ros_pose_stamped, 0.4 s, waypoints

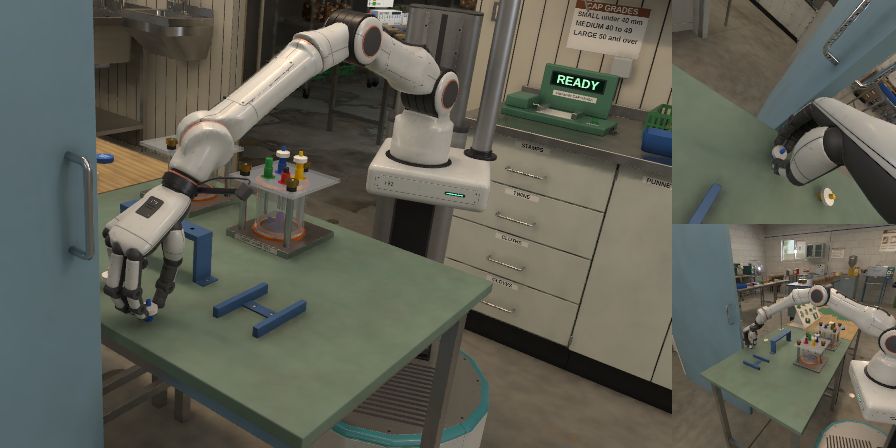R 817 -368 32, -1 -1 -100, 91 -42 0, 21, tips 21 45 176, 34 89 178, 9 87 177, -14 57 84, -30 58 76. Base. Camera 1745 91 611, -92 -16 -37, -21 97 11
pose: {position: {x: 0.8171, y: -0.3685, z: 0.0323}, orientation: {x: 0.842, y: 0.540, z: -0.007, w: 0.002}}
gripper: {position: 0.0214}
thumb: {thumb_x: 0.0207, thumb_y: 0.0454, thumb_z: 0.1764}
index: {index_x: 0.0339, index_y: 0.0888, index_z: 0.1781}
middle: {middle_x: 0.0088, middle_y: 0.0874, middle_z: 0.1773}
ring: {ring_x: -0.0135, ring_y: 0.0574, ring_z: 0.0843}
little: {little_x: -0.0302, little_y: 0.0576, little_z: 0.0760}
base: {forward: 0.0000, left: 0.0000, turn_left: 0.000}

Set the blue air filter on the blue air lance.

pose: {position: {x: 0.8073, y: -0.3706, z: 0.0823}, orientation: {x: 0.841, y: 0.542, z: -0.003, w: 0.002}}
gripper: {position: 0.0069}
thumb: {thumb_x: 0.0222, thumb_y: 0.0590, thumb_z: 0.1729}
index: {index_x: 0.0329, index_y: 0.0814, index_z: 0.1761}
middle: {middle_x: 0.0088, middle_y: 0.0824, middle_z: 0.1753}
ring: {ring_x: -0.0143, ring_y: 0.0589, ring_z: 0.0808}
little: {little_x: -0.0302, little_y: 0.0586, little_z: 0.0731}
base: {forward: 0.0006, left: 0.0000, turn_left: 0.000}
